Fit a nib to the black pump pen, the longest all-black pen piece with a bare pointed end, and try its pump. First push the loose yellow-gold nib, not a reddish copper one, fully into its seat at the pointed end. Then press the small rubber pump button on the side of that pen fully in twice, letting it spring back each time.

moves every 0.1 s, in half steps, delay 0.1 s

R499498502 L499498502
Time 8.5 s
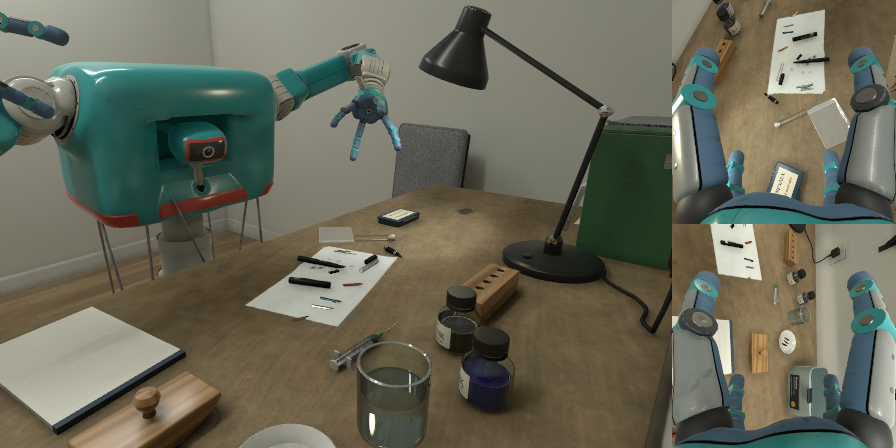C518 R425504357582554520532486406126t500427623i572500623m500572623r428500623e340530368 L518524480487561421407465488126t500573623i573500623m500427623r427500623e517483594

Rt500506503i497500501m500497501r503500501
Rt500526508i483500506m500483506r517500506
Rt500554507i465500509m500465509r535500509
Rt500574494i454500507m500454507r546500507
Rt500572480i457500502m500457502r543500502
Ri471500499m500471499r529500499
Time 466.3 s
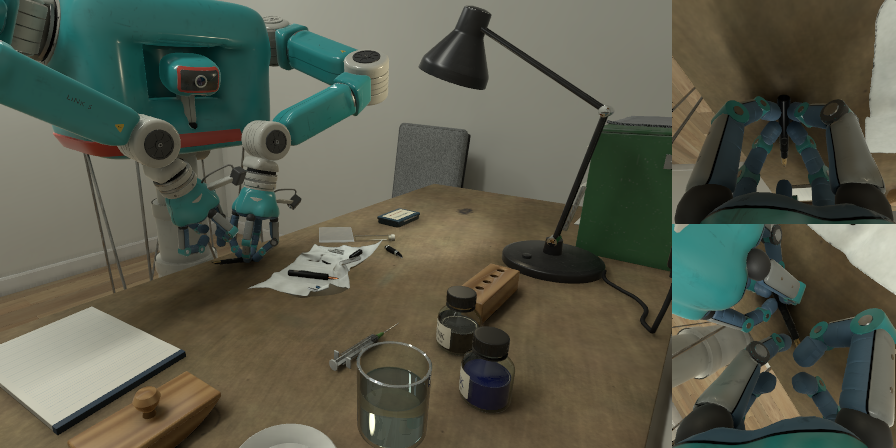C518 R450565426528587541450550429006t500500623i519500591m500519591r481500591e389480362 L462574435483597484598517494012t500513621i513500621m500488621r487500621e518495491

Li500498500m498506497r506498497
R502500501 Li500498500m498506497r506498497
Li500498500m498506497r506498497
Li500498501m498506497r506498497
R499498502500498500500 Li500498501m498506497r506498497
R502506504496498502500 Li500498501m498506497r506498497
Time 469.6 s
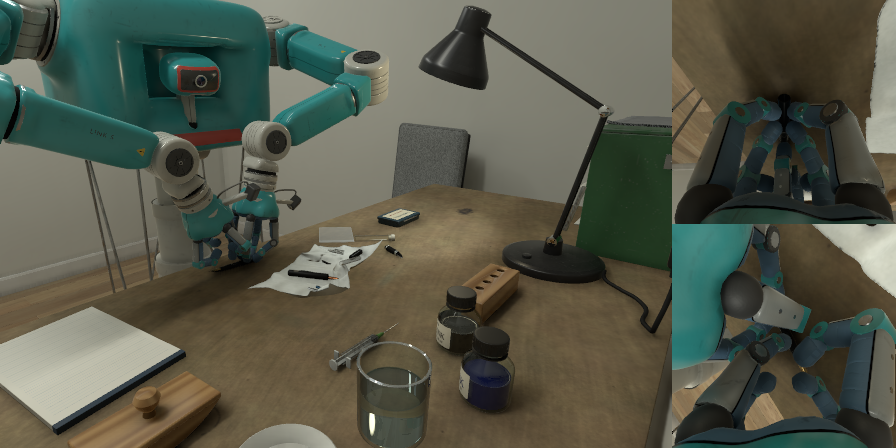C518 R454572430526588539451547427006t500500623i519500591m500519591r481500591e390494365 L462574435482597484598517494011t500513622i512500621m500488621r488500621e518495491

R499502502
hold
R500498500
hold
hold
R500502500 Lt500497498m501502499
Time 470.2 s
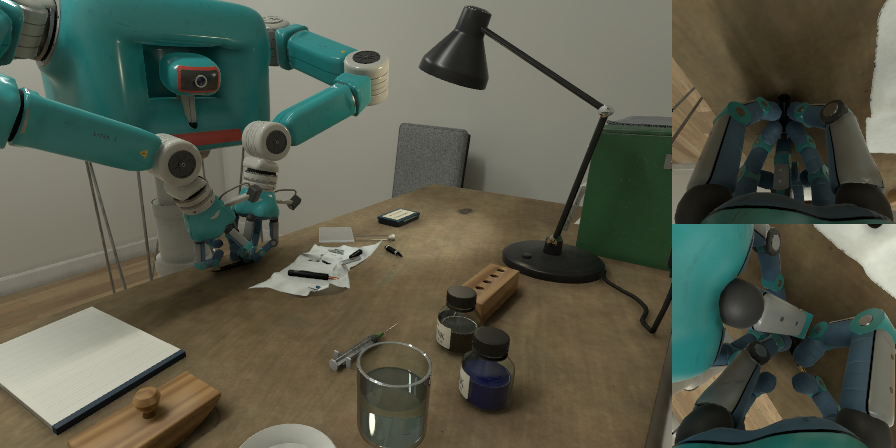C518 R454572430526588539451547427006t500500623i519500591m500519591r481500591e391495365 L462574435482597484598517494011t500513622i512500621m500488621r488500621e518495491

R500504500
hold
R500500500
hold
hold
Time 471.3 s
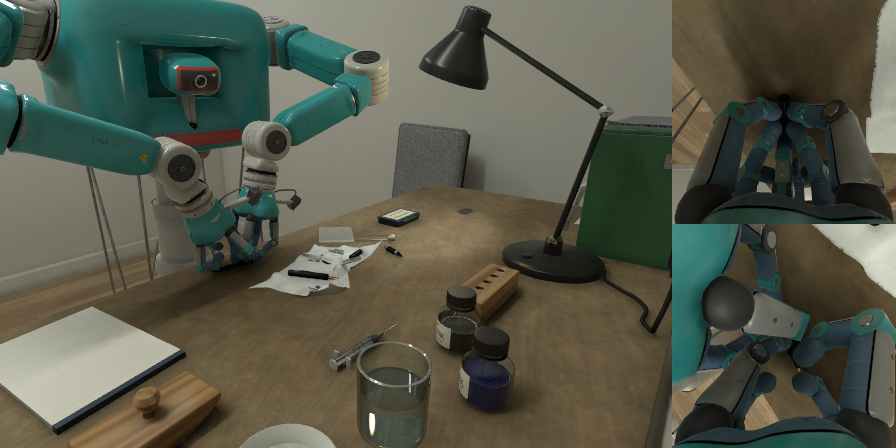C518 R454574430527588539451547427006t500500623i519500591m500519591r481500591e390497366 L462574435482597484598517494011t500513621i512500621m500488621r488500621e518495491

hold
Lt500498499i495500497m501502499
Lm501502499
Lm501502499
Lm501502499
R498508499 Lm501502499
R498510499 Lm501502499
R497510500 Lm501502499
L502502501500500500500m501502499
Lm501502499
Li496500499m500503499r504500499
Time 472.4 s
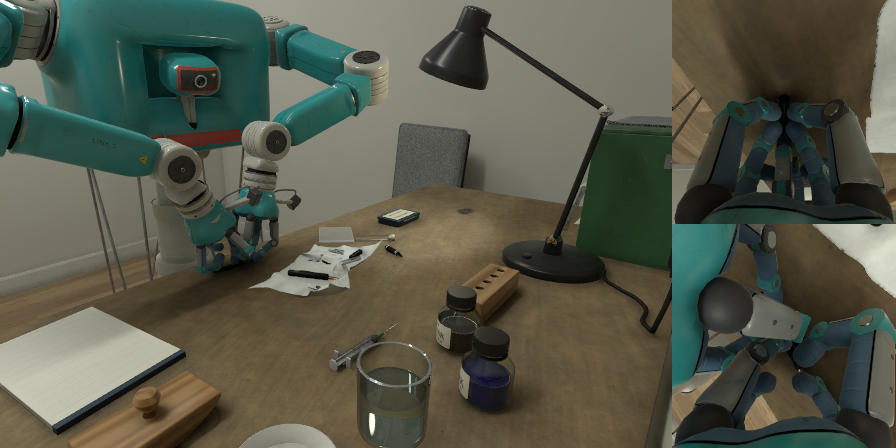C518 R454574430527588540452548427005t500500623i519500591m500519591r481500591e390497366 L462574435482597484598517494011t500513621i512500621m500488621r488500621e518496491

hold
R498512499
R498514499
Rt500499501
hold
hold
R497518498
R497520498t500498501
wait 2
R496508499t500498502
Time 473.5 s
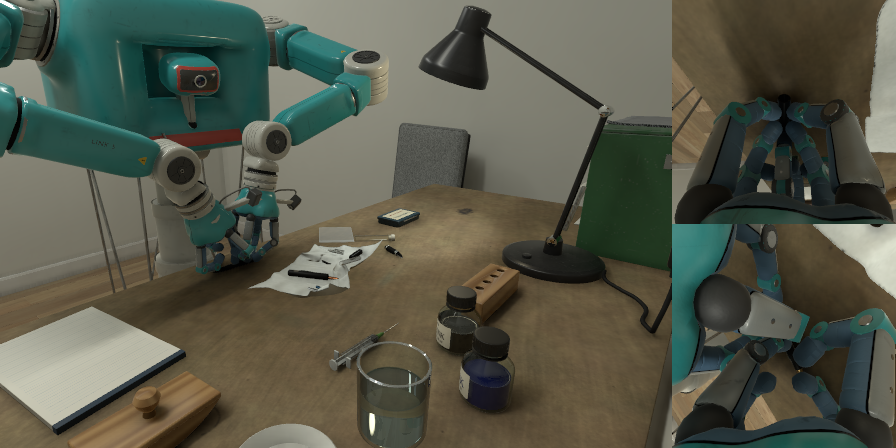C518 R454574430527588540452548427006t500500623i519500591m500519591r481500591e389497366 L462574435482597483598517494011t500513621i512500622m500488621r488500621e518496491

R496498499t500499502
R497490500
R497486500
R500488500t500501499
hold
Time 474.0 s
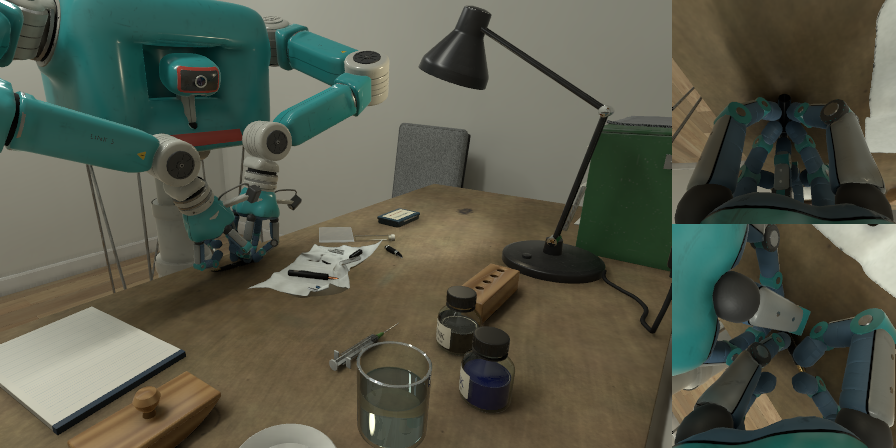C518 R454572430526588539451547427007t500499625i519500591m500519591r481500591e389496365 L462574435482597484598517494011t500513621i512500622m500488621r488500621e518496491

L499502502
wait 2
R499502502
R499506502
R499510502
R500510500
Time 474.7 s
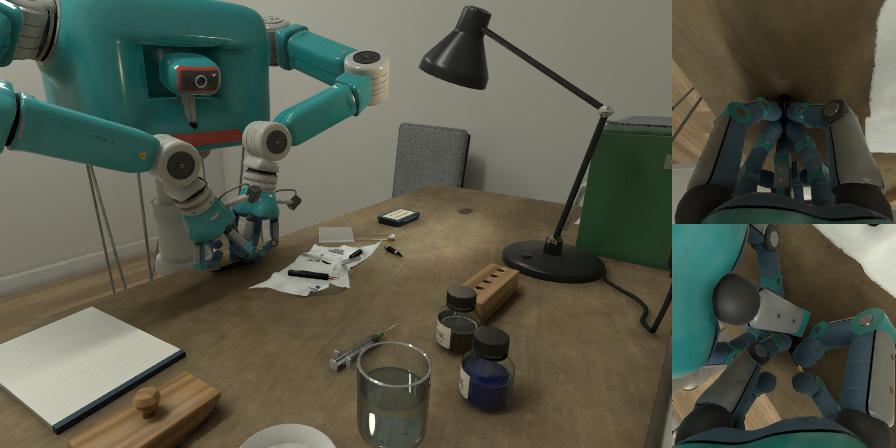C518 R454573430526588539451547427006t500500623i519500591m500519591r481500591e389497365 L462574435482597484598517494011t500513621i512500622m500488621r488500621e518496491

R498510499
R497514498
R497516498
R497518498
R497520498
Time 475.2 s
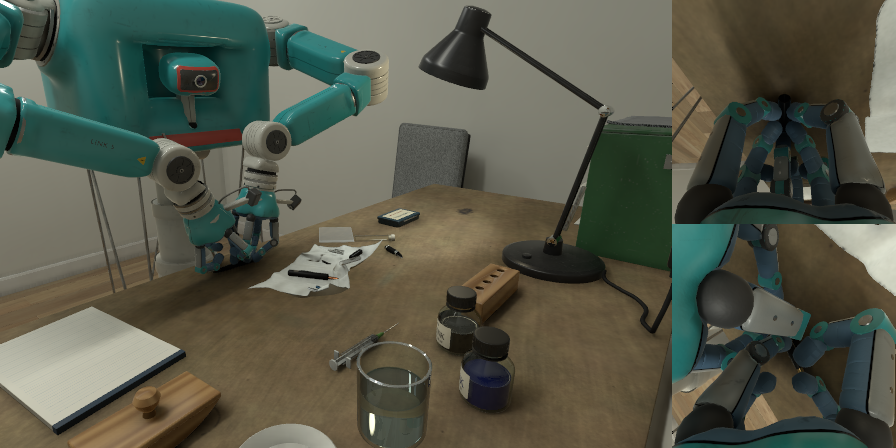C518 R454574430527588540452548427005t500500623i519500591m500519591r481500591e389498366 L462574435482597483598517494011t500513621i512500622m500488621r488500621e518495491

hold
Rt500499501
hold
R497518498
R497508498
R497498498t500498501e506492499
R498490499t500499501
R497484498
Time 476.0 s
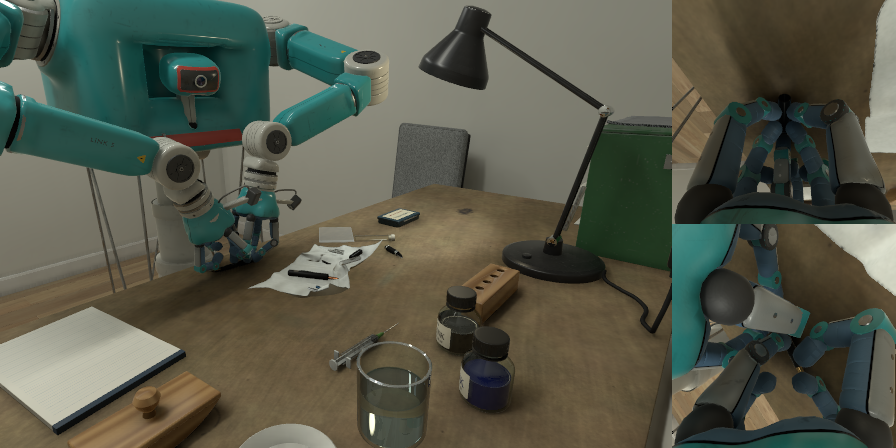C518 R454574430526588539451547427007t500499624i519500591m500519591r481500591e389497366 L462574435482597484598517494011t500513621i512500622m500488621r488500621e518495491

R494476495t500501500
R487474490
R481470485t500501499
R475464477
R465454467
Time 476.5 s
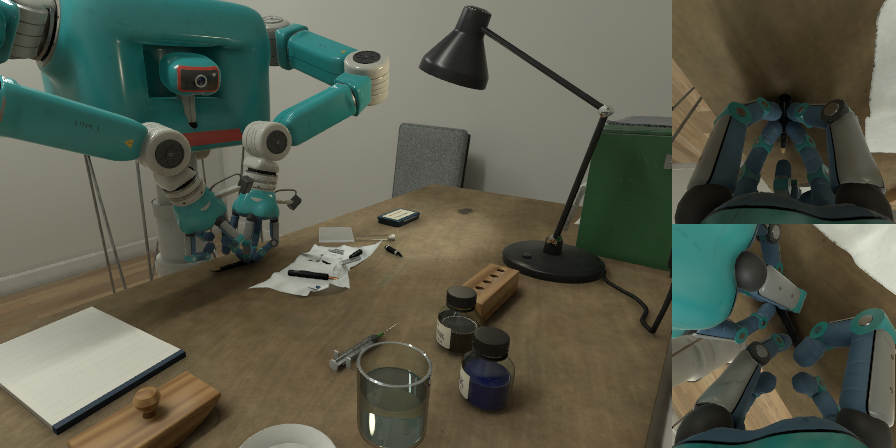C518 R451568428526588539451547427006t500500624i519500591m500519591r481500591e386492364 L462574435482597484598517494011t500513621i512500622m500488621r488500621e518495491

R455444460
R450440450501502498500
R451442443502504497500
R454448438507506495500e413438500
R458452434509508495500
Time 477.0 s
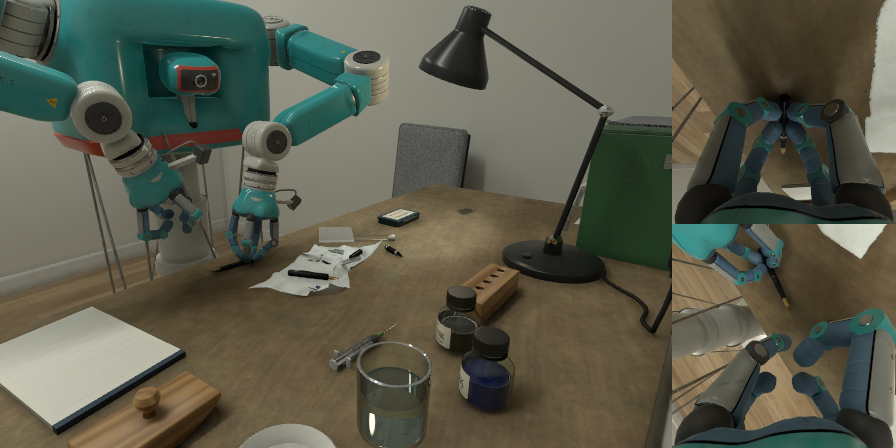C518 R440554415528588539451548428006t500500623i519500591m500519591r481500591e368478360 L462574435482597484598517494011t500513621i512500622m500488621r488500621e518495491

R462456432509508495500
R464462436508508493500
R473468450507506495500
R480476464505504497500
R489488481
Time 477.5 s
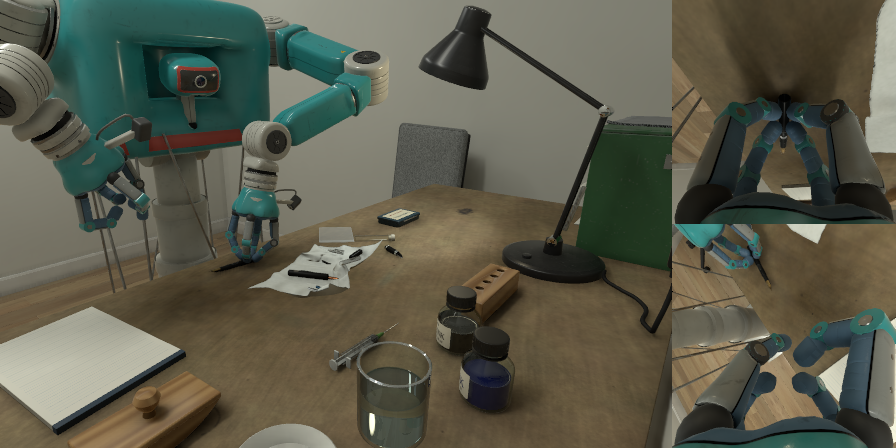C518 R430543398536582544448557436006t500500623i519500591m500519591r481500591e347467364 L462574435482597484598517494011t500513621i512500622m500488621r488500621e518496491

hold
hold
hold
R499498502500502500500
hold
L500500503
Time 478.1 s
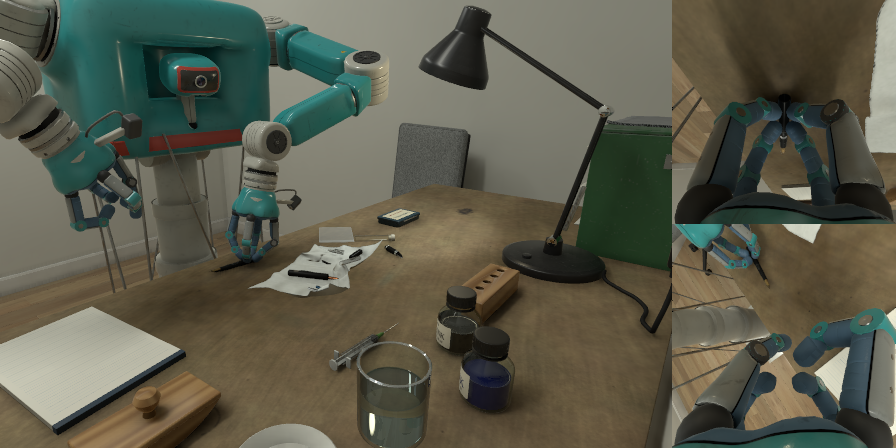C518 R429542396537582544448558437006t500500623i519500591m500519591r481500591e345466365 L462574435482597484598517494011t500513621i512500622m500488621r488500621e518496491

L500498503i496500498
Lt500501500i499500499m500500499r500500499
Lt500505501i505500500m500495501r495500501
Lt500508502i509500501m500491502r491500502
Lt500508502i509500502m500491503r491500502
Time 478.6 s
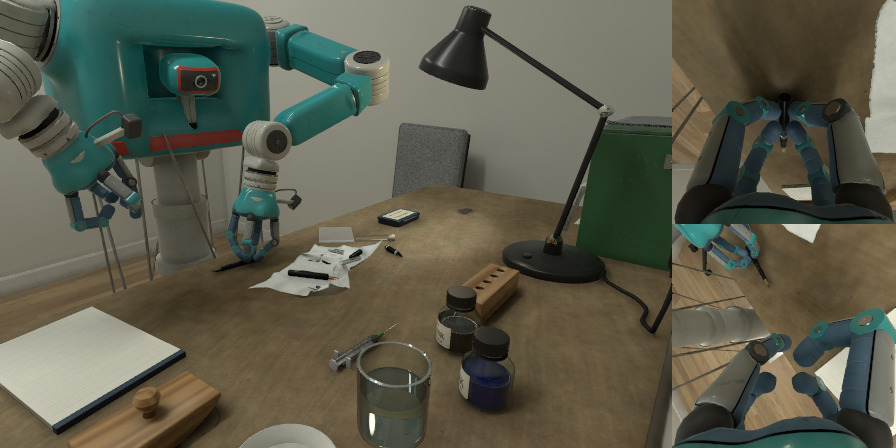C518 R429542396537582544448558437006t500500623i519500591m500519591r481500591e344466365 L462574435482597484598517494015t500515622i514500621m500487621r487500621e518495491

hold
Li503500501
L500496500
Lm500499500
L500496500
L499496502
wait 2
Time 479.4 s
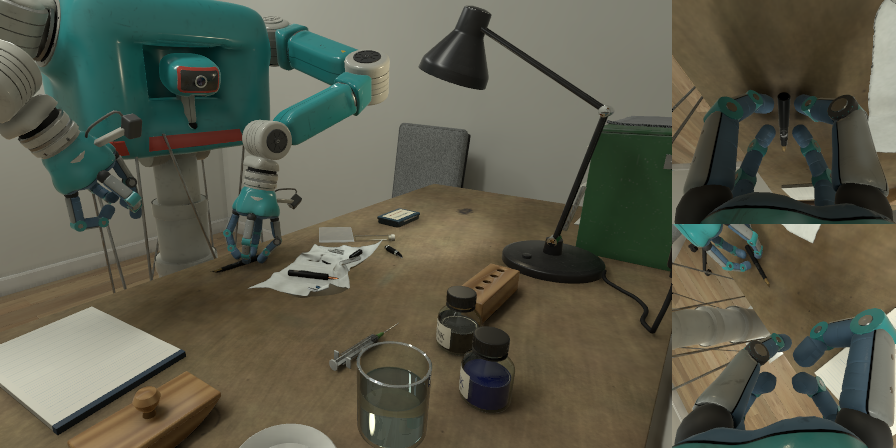C518 R429542396537582544448558437006t500500623i519500591m500519591r481500591e344466365 L462574435482597484598517494029t500522623i521500623m500479623r479500623e519495491

L500484500t500504500i504500500m500496500r495500500
L500470503t500511500i512500500m500488500r488500500
L502456504
L503446505
L513436510
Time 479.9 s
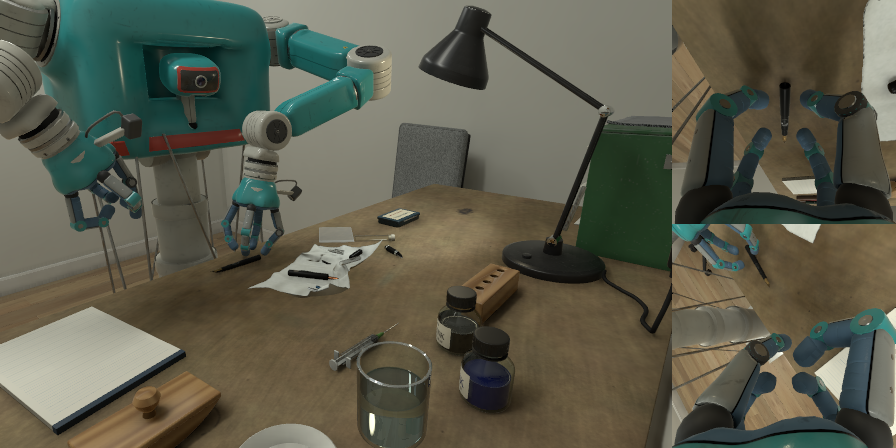C518 R429542396537582544448558437006t500500623i519500591m500519591r481500591e344466365 L462568436482597484598517494046t500530623i529500623m500471623r471500623e520492491

L524432519499500502500
L542444534496500505500
L558460543495500506500e552468569
L567470551495500506500e551472581
L570474553495500506500e548476591
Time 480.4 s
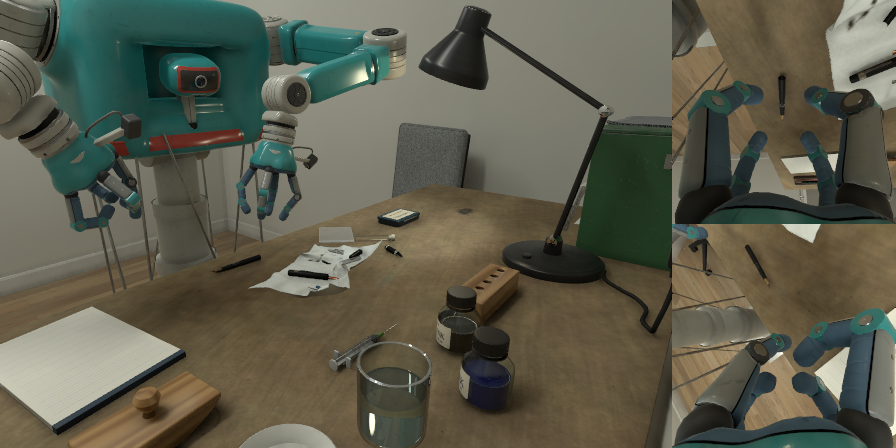C518 R429542396537582544448558437006t500500623i519500591m500519591r481500591e344466365 L469555441480596482598519494052t500533623i533500623m500467623r467500623e530482502

L572476554495500506500e541480596
L573474553495500506500e534476599
L572476554495500506500
L570476553495500506500
L572474554495500506500
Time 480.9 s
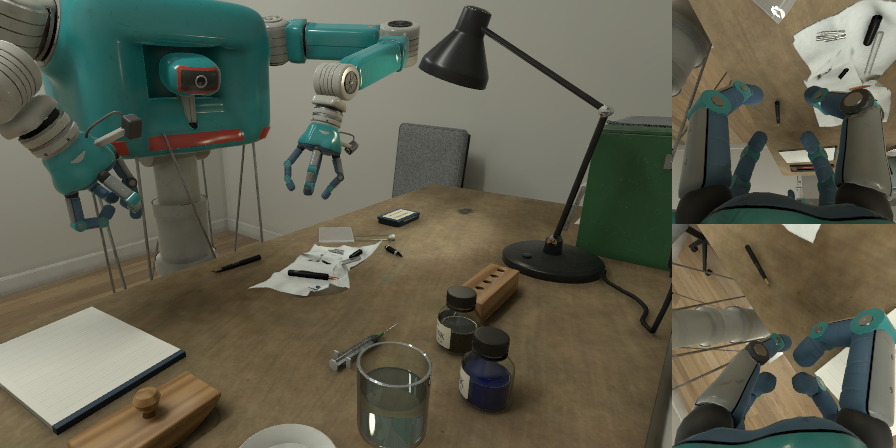C518 R429542396537582544448558437006t500500623i519500591m500519591r481500591e344466365 L491547457474594476597525493052t500533623i533500623m500467623r467500623e540476528

L571474551495500506500
L568476549493500505500
L561478546495500503500
L547482537498500503500
L534488524498500503500
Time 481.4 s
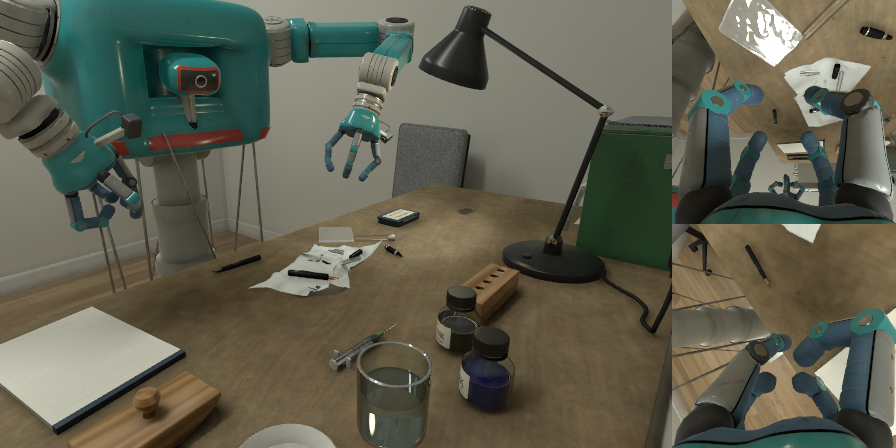C518 R429542396537582544448558437006t500500623i519500591m500519591r481500591e344466365 L510541471469591471595529492052t500533623i533500623m500467623r467500623e541470553

L518492512
hold
L499498502
hold
Lt500504500i504500500m500496500r496500500
L499492494505502497500t500512500i512500500m500488500r488500500
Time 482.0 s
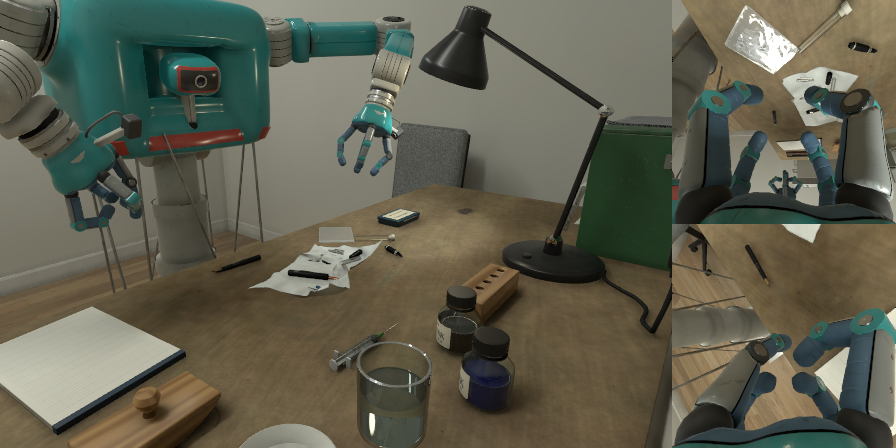C518 R429542396537582544448558437006t500500623i519500591m500519591r481500591e344466365 L514539474468590470595531491052t500533623i533500623m500467623r467500623e540469558

L502486488509502492500t500520500i520500500m500480500r480500500
L503480480511500486500t500525500i526500500m500474500r474500500e505480458
L504478475515498481500t500527500i528500500m500472500r471500500e506474451
L505476474518500481500t500521499i523500499m500477499r477500499e503476438
L504476475516500482500t500512500r486500499
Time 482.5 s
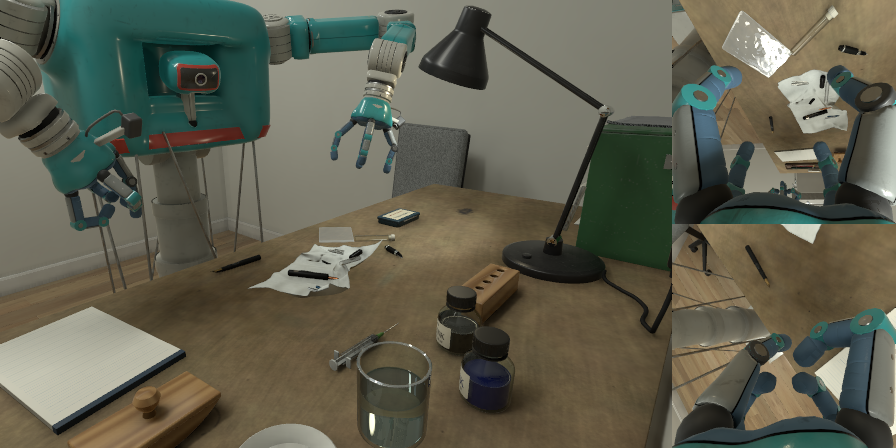C518 R429542396537582544448558437006t500500623i519500591m500519591r481500591e345465365 L515536470477595478597522494105t500560624i559500624m500441624r441500624e541465550

L502476478512500484500t500506499
L501482486510500487500
L501492493t500501500
hold
L499498502500500500500
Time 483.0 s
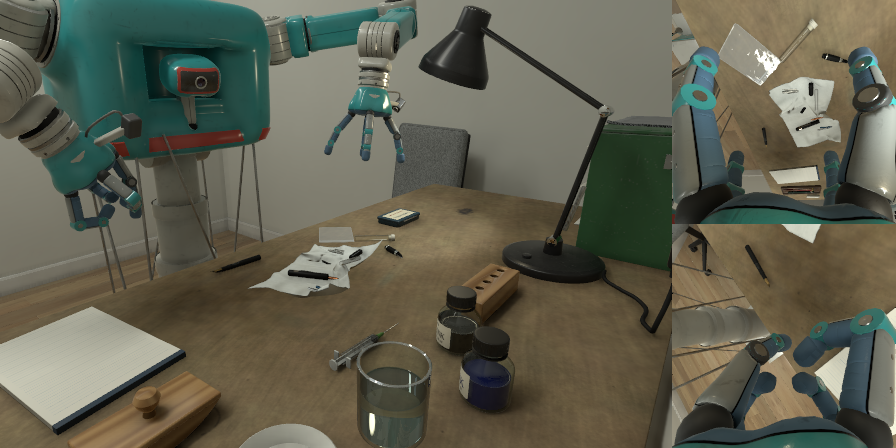C518 R429542396537582544448558437006t500500623i519500591m500519591r481500591e344466365 L517532465489599489599511495126t500573623i573500623m500427623r427500623e541461539

hold
hold
hold
R515504504498500503500
R532512508496502505500
R548520513492504507500 L500498500
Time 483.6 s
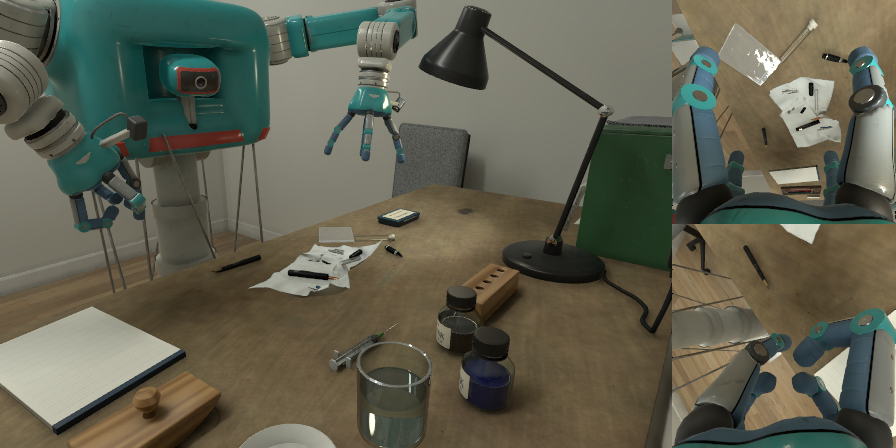C518 R431543397536583543447556437006t500500623i519500591m500519591r481500591e346466364 L517532465489599489599511495126t500573623i573500623m500427623r427500623e541461538

R560524517491504508500
R571528520490504510500
R578532521487506510500e610522490
R581534521486506512500
R581532521487506510500
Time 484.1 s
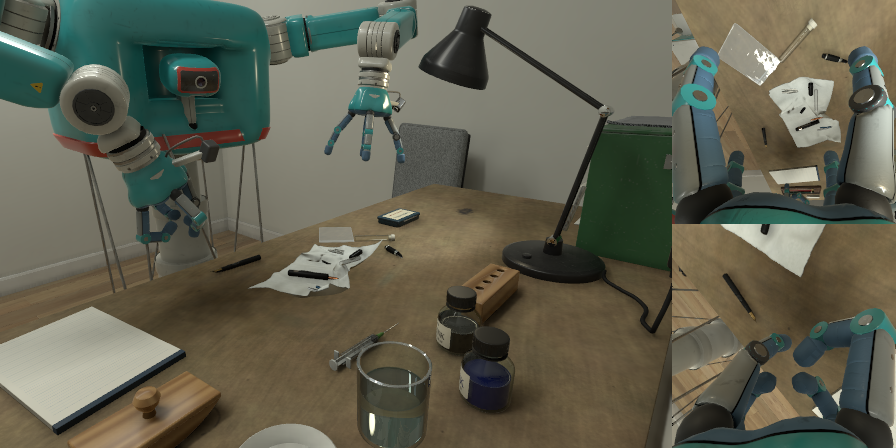C518 R450552401530589533440545434006t500500623i519500591m500519591r481500591e369473360 L517532465489599489599511495126t500573623i573500623m500427623r427500623e541461538

R581534521489506511500
R578534521489506511500
R575536521487504510500
R569542519488504508500
R552544515
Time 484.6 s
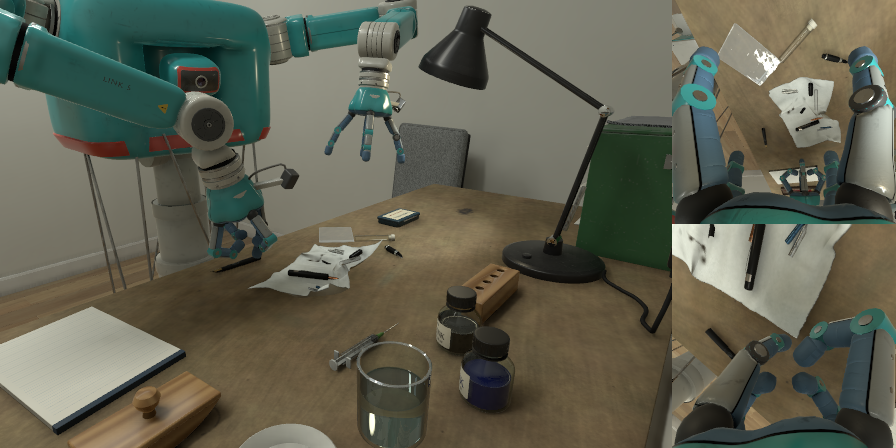C518 R471562406521595522433530433006t500500623i519500591m500519591r481500591e397480365 L517532465489599489599511495126t500573623i573500623m500427623r427500623e541461538

R534542512497502500500
R521536509e526522518
R512528507500500500500
R509518505
R505514504
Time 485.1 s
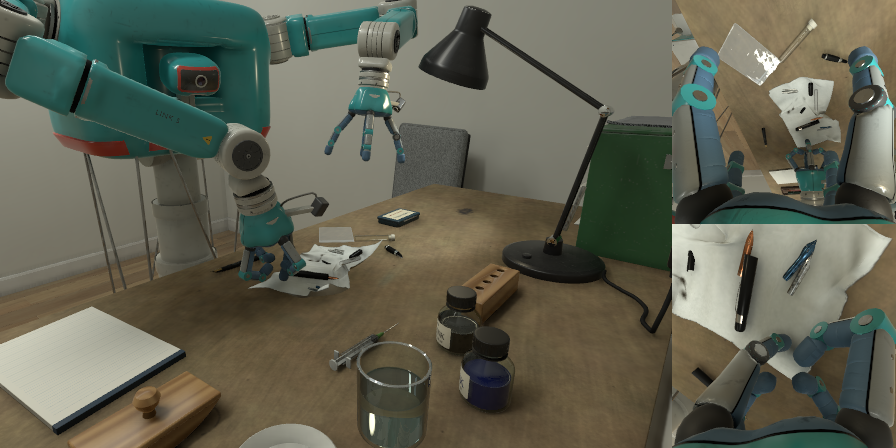C518 R479573409520596520431528433006t500500623i519500591m500519591r481500591e409488371 L517532465489599489599511495126t500573623i573500623m500427623r427500623e541461538

hold
hold
hold
hold
R499502502
R499506502
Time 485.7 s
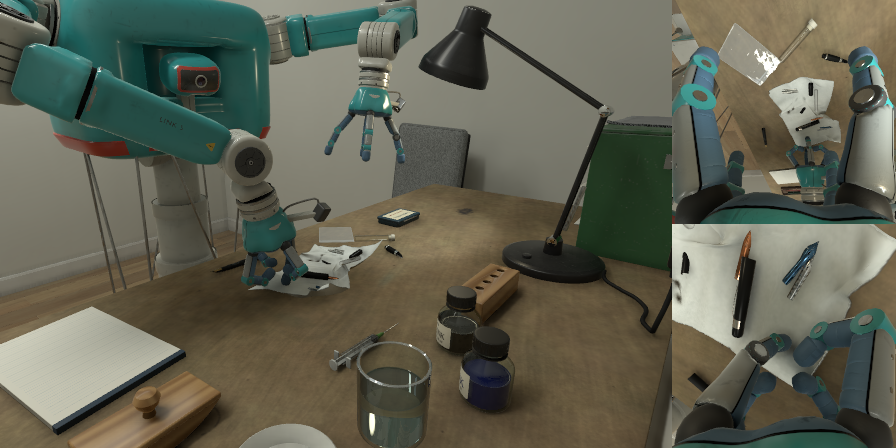C518 R480574409520596520432528433006t500500623i519500591m500519591r481500591e410489372 L517532465489599489599511495126t500573623i573500623m500427623r427500623e541461538

hold
hold
R499498502
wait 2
R499498502
R499500502
hold
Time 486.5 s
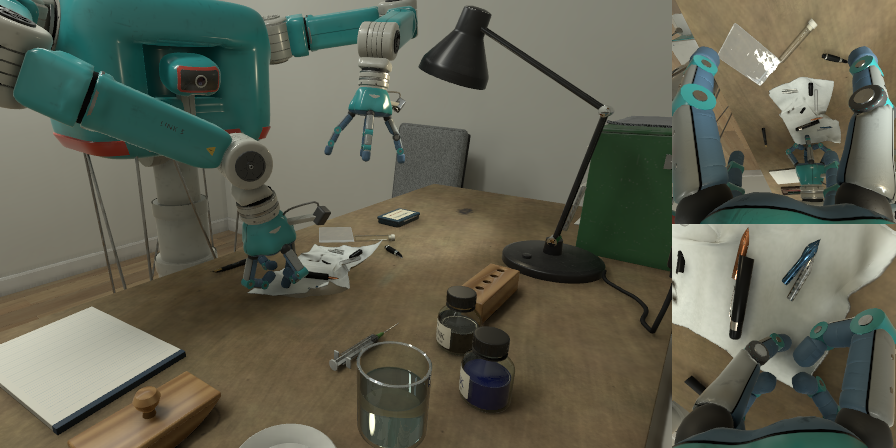C518 R479576409520596520432528433006t500500623i519500591m500519591r481500591e410490372 L517532465489599489599511495126t500573623i573500623m500427623r427500623e541461538

hold
hold
hold
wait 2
R500500497500498500500t500499501
R502500494500496500500
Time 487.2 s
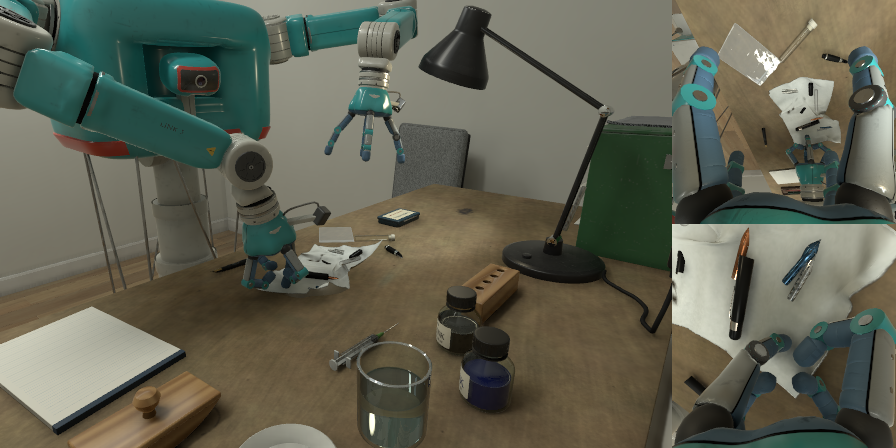C518 R480576409520596520432528433005t500500623i519500591m500519591r481500591e410491372 L517532465489599489599511495126t500573623i573500623m500427623r427500623e541461538

R503500492500494500500
R506500492500494500500
R507500491499494502500
R505500491499494502500
R502500494498496499500
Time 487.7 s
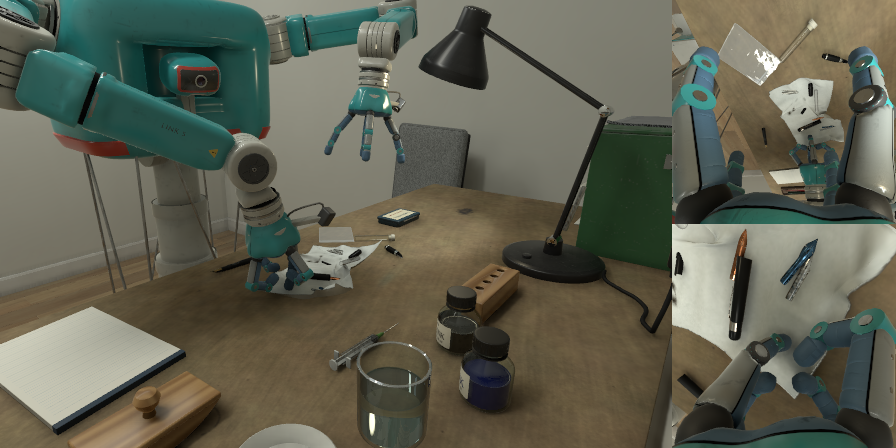C518 R481576407518596521435528429006t500500623i519500591m500519591r481500591e410491373 L517532465489599489599511495126t500573623i573500623m500427623r427500623e541461538

hold
hold
hold
hold
hold
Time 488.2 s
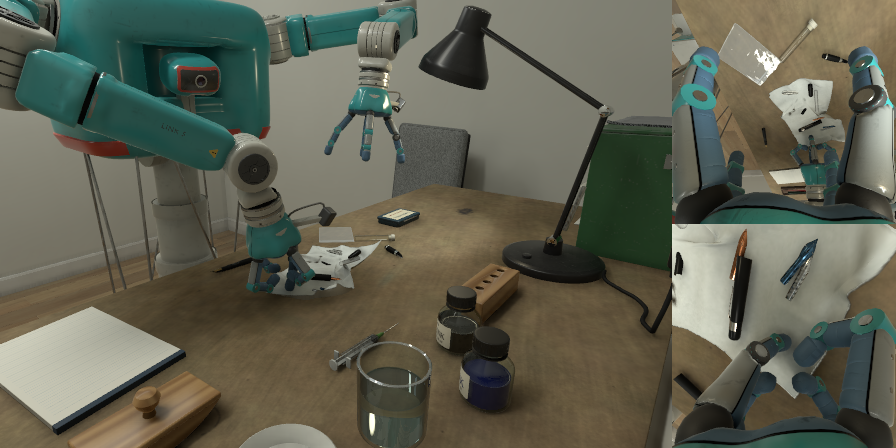C518 R481576406519596521436528428006t500500623i519500591m500519591r481500591e410491373 L517532465489599489599511495126t500573623i573500623m500427623r427500623e541461538

hold
hold
R502500494500498500500
R503500490500496500500
R504500488500496500500
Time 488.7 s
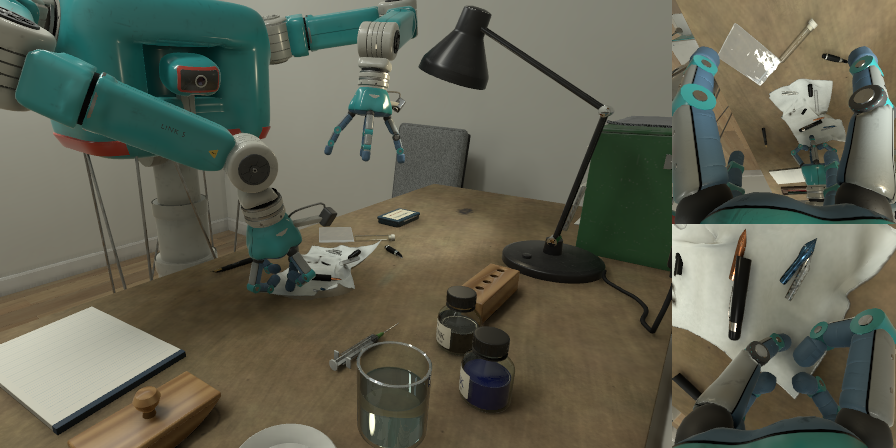C518 R482576406519596521437528428006t500500623i519500591m500519591r481500591e410491373 L517532465489599489599511495126t500573623i573500623m500427623r427500623e541461538

R503500487500496500500
R503500487500494500500
R503500487t500500499
hold
Rt500501499
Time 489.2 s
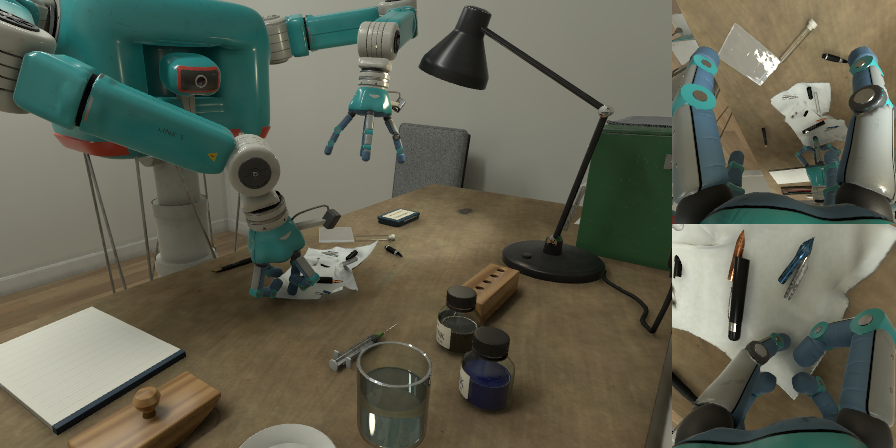C518 R483576402518596522440528425006t500499623i519500591m500519591r481500591e410492373 L517532465489599489599511495126t500573623i573500623m500427623r427500623e541461538

hold
hold
Rt500501500
hold
hold
hold
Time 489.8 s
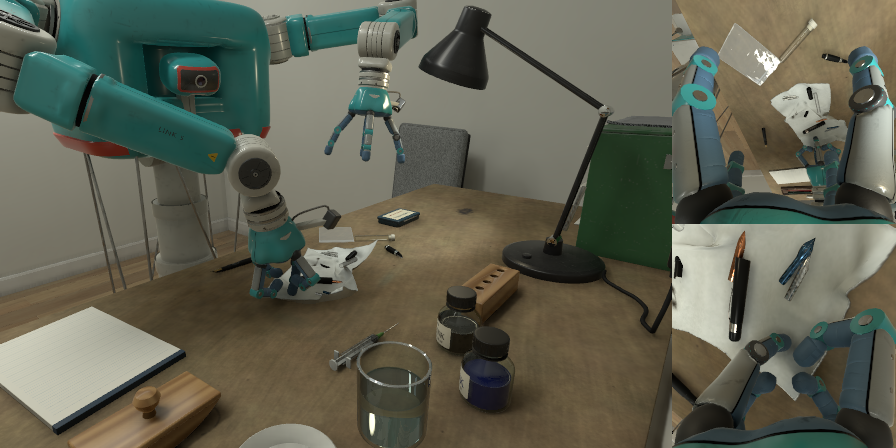C518 R483576402518596522440528425006t500500623i519500591m500519591r481500591e410492373 L517532465489599489599511495126t500573623i573500623m500427623r427500623e541461538

hold
R502500497499496502500
R505500494499494502500
R508500493500494500500
R508500493500494500500
R508500493498494499500
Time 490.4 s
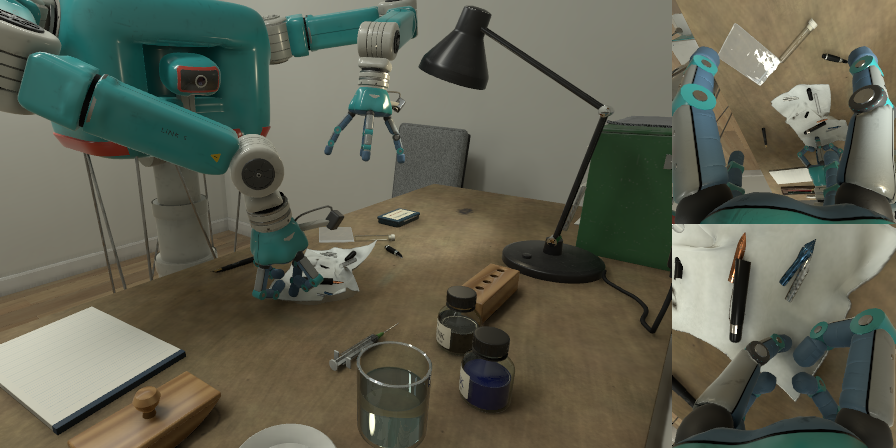C518 R483576402517596522442528424005t500501623i519500591m500519591r481500591e411492374 L517532465489599489599511495126t500573623i573500623m500427623r427500623e541461538

R508500493498494499500t500499501
R505500497500496500500
hold
hold
Rt500498501
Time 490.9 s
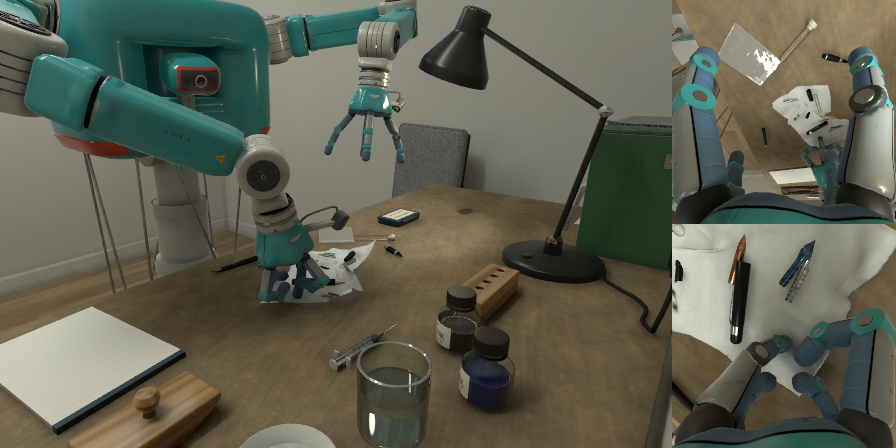C518 R485576400516596523445528421004t500501623i519500591m500519591r481500591e412493375 L517532465489599489599511495126t500573623i573500623m500427623r427500623e541461538

hold
Rt500497502
hold
R503500500500498500500
R507500501500496500500
R509500502500496500500t500497501
R507500501500496500500
R506496499t500496502
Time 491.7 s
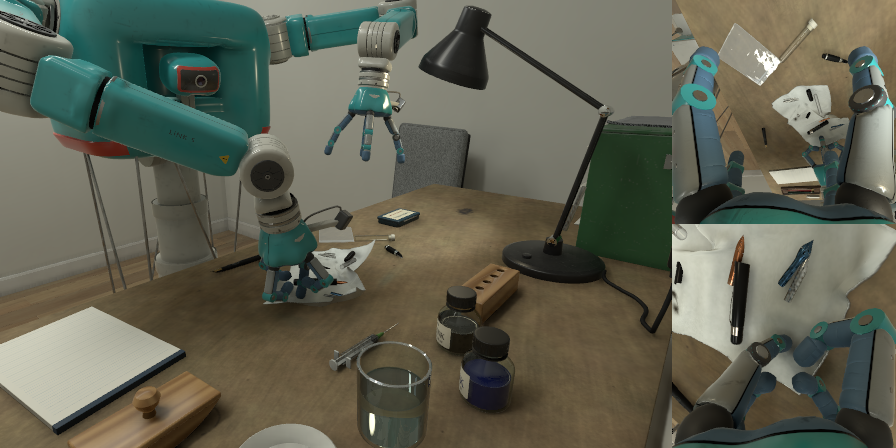C518 R487576400515596523447527420005t500501623i519500591m500519591r481500591e413493375 L517532465489599489599511495126t500573623i573500623m500427623r427500623e541461538

R502492501
R502484504t500498501
R501476506t500501499
R500468510t500502499
R499462514498498499500t500502499e505472494
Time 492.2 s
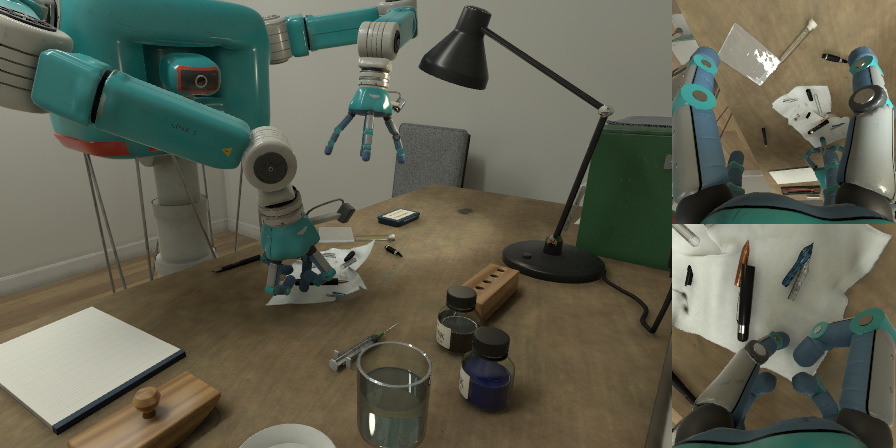C518 R487573401515596523448528419008t500498624i519500591m500519591r481500591e414492375 L517532465489599489599511495126t500573623i573500623m500427623r427500623e541461538

R506468531495498503500
R513478551489500507500
R516488566488498508500
R518492570485498509500
R516496566485498509500
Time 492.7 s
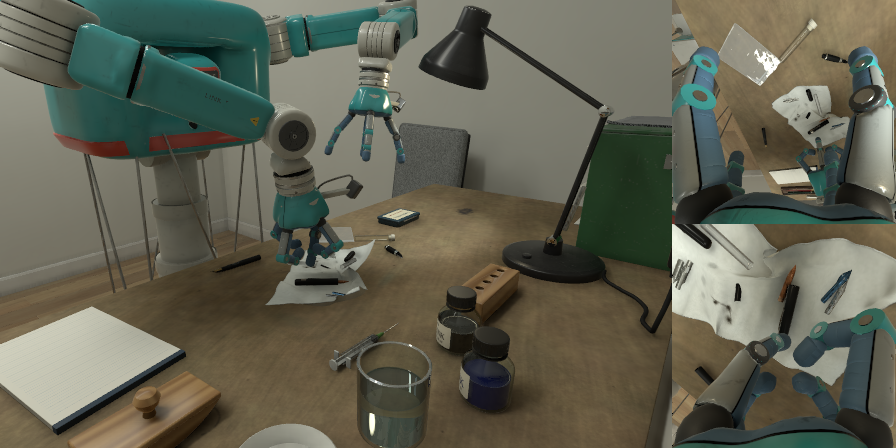C518 R490567412510598516448519417006t500499624i519500591m500519591r481500591e421486379 L517532465489599489599511495126t500573623i573500623m500427623r427500623e541461538

R516498561487498507500
R512504546491500505500
R509512527
R505516517
R503514510
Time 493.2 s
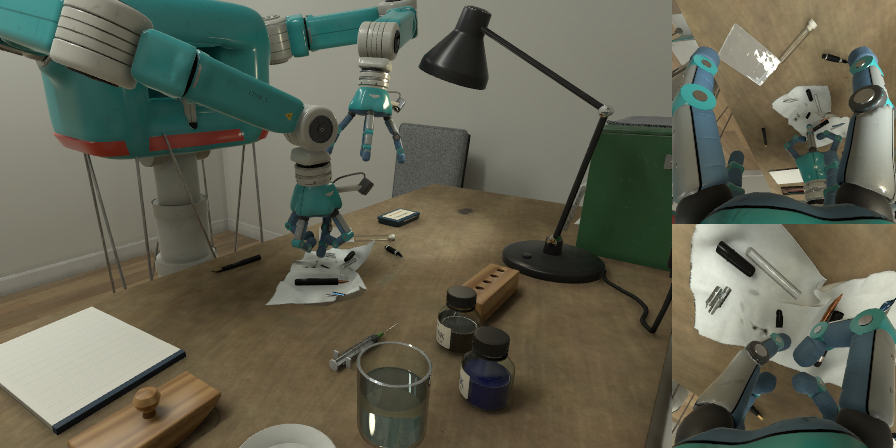C518 R494569424505600507448509415006t500499624i519500591m500519591r481500591e431486390 L517532465489599489599511495126t500573623i573500623m500427623r427500623e541461538

R501508506
R500502503
hold
hold
R500500503
R502504501
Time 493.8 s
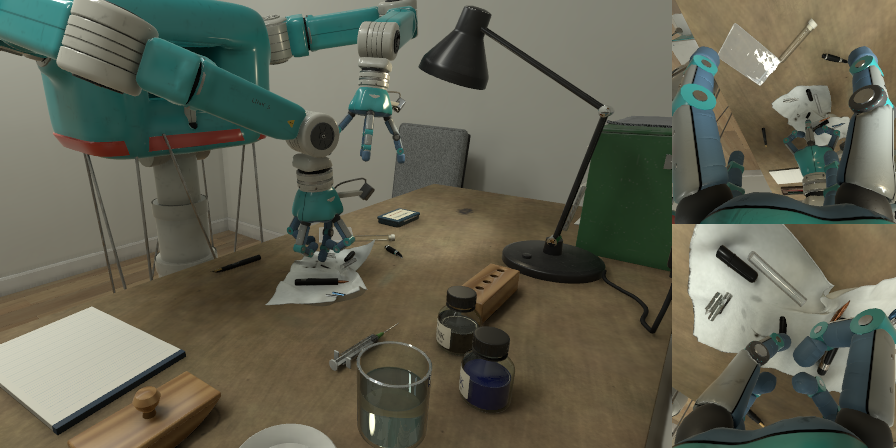C518 R494571425505600507448509415006t500499624i519500591m500519591r481500591e432488391 L517532465489599489599511495126t500573623i573500623m500427623r427500623e541461538

R502506501e505500507
R499506502
R497504500
R497504500
hold
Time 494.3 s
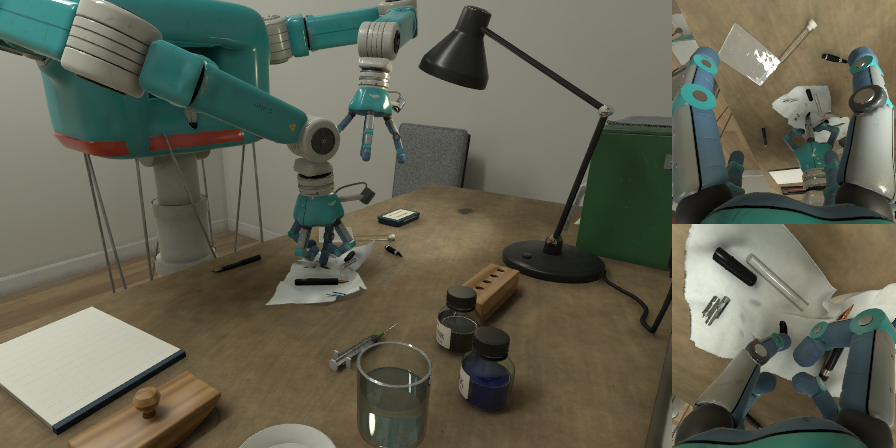C518 R494573425505600507448509415006t500499624i519500591m500519591r481500591e433489392 L517532465489599489599511495126t500573623i573500623m500427623r427500623e541461538

hold
hold
R497500500
R497502498
R497504498
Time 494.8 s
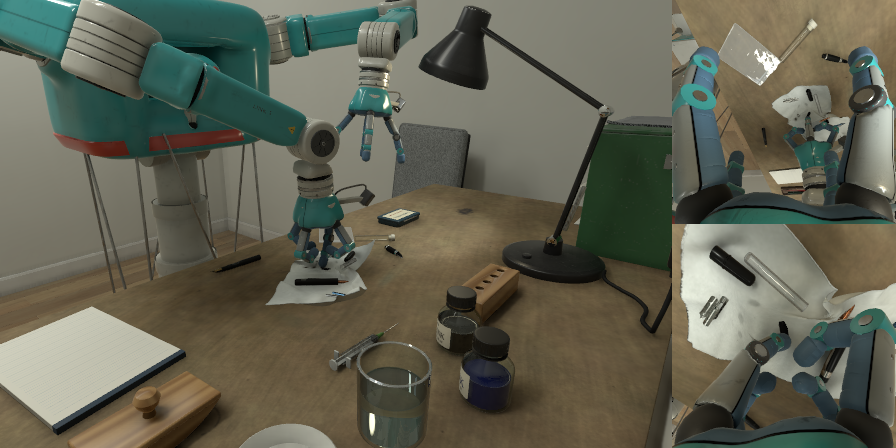C518 R494574425505600507448509415006t500499624i519500591m500519591r481500591e433489392 L517532465489599489599511495126t500573623i573500623m500427623r427500623e541461538

R497502500
hold
R499498502
hold
hold
